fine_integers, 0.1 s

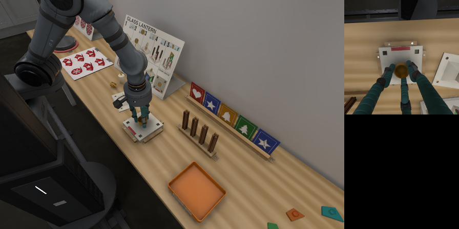R -44 -448 845, 1 0 -100, 49 87 1, 41. Base. Camera -571 -370 1490, 60 -25 -76, -36 -93 2
-4388,-44836,84464,7947,30347,74,4056,0,0,0

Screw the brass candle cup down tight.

-4389,-44843,84478,14615,27864,158,3148,-8,-2,0
